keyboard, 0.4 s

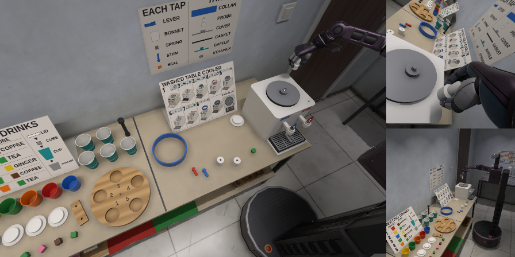R 514 656 782, 0 100 0, -100 0 0, 20, tips 13 23 104, 20 55 105, 5 55 105, -9 36 47, -18 35 43. Base. Camera 988, 2 85 53, 100 -2 0

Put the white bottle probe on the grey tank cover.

> a14 f5 s30 k1 q17 x15
